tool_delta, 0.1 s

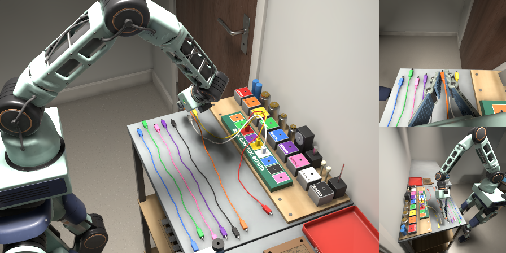R -19 919 1127, -28 72 63, 81 -18 56, 11. Base. Camera 1009, 0 67 74, 100 0 0

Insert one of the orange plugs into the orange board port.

R514505484503490486489
